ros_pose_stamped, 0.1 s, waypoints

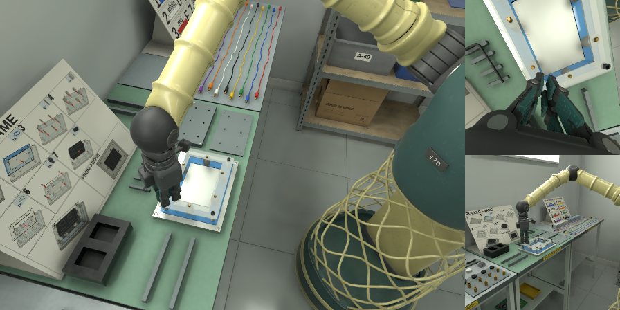R 820 -167 928, -1 0 -100, -29 96 0, 8. Base. Camera 843 234 1568, -26 -57 -77, -94 34 6
pose: {position: {x: 0.8198, y: -0.1667, z: 0.9277}, orientation: {x: 0.148, y: -0.989, z: -0.002, w: 0.003}}
gripper: {position: 0.0078}
base: {forward: 0.0000, left: 0.0000, turn_left: 0.000}

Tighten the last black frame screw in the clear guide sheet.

pose: {position: {x: 0.8216, y: -0.1578, z: 0.9269}, orientation: {x: -0.184, y: -0.983, z: -0.002, w: 0.003}}
gripper: {position: 0.0000}
base: {forward: 0.0003, left: 0.0001, turn_left: 0.000}
